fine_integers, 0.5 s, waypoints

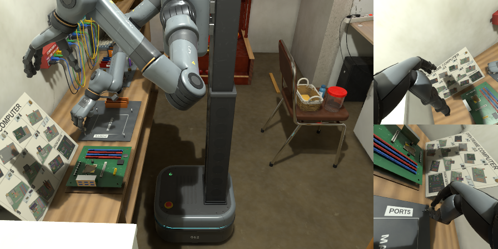R 486 179 62, 25 -8 -97, 52 85 7, 1, tips 17 33 123, 24 58 125, 6 44 68, -13 41 60. L 407 449 473, 0 0 -100, -100 0 0, 96, tips 17 13 122, 29 -106 123, 6 -107 125, -18 -107 121. Base. Camera 33 1249 872, 1 -80 -60, -100 0 0
48636,17904,6210,7872,27693,-91,130,1678,3313,12340,2446,5778,12476,560,4407,6771,-1332,4115,6048,40750,44873,47309,22215,-22214,6,9600,1688,1272,12193,2907,-10605,12346,560,-10697,12457,-1799,-10699,12101,0,0,0

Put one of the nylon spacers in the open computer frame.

48740,18034,5497,7872,27694,-95,6,1839,3756,12227,2342,5246,12325,560,4406,6747,-1345,4162,6002,40850,44813,47354,22208,-22208,3,9600,1688,1272,12193,2907,-10605,12346,560,-10697,12457,-1799,-10699,12101,0,0,-3
